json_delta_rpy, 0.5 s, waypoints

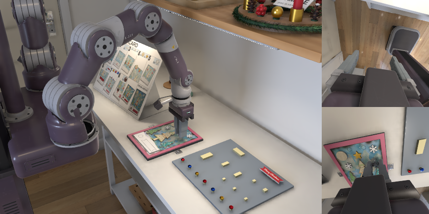R 460 -102 825, -1 0 -100, 0 -100 0, 21. L 110 449 901, 0 -1 -100, 0 -100 1, 94. Base. Camera -91 -960 1495, 42 77 -48, 87 -49 -3

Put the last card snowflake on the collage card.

{"right": {"position": {"x": 0.4, "y": 3.6, "z": -7.5}, "rotation": {"roll": 0.3, "pitch": -0.1, "yaw": 0.0}, "grip": 0.00}, "left": {"position": {"x": 0.2, "y": -0.4, "z": 0.2}}}
